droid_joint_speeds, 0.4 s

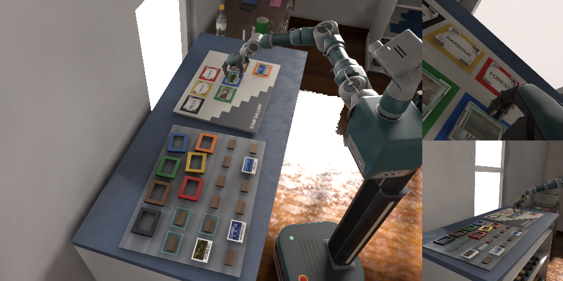R joints 52 95 -78 68 103 -33 -4, 388 -712 40, -7 -2 -100, 90 -44 -5, 49, tips 15 12 124, 24 76 125, 6 76 125, -10 43 56, -22 42 51. Torso joints 713. Base. Camera 672 680 1144, -8 -65 -75, -99 11 1

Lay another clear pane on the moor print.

[-0.01, -0.04, -0.02, -0.05, 0.05, 0.01, 0.00, 0.64, 0.000, 0.000, 0.000, 0.000, 0.000, 0.000, 0.000, 0.000, 0.000, 0.000, 0.000, 0.000, 0.000, 0.000, 0.000, 0.000, 0.000, 0.000, 0.000]
